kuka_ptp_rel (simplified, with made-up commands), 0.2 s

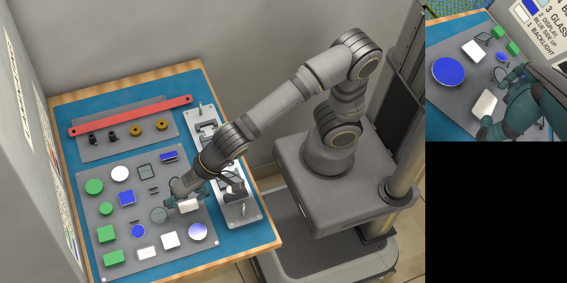R joints 10 -3 22 116 -12 32 21, 478 84 845, 0 0 -100, 100 0 0, 30, tips 13 10 91, 13 69 92, 5 36 62. Torso joints 338. Base. Camera 614 655 1980, -18 -52 -83, -94 33 0

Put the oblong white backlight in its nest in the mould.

PTP_REL {A1 0.01, A2 0.25, A3 0.13, A4 1.35, A5 -0.84, A6 -1.50, A7 0.94}
GRIP(30.5)
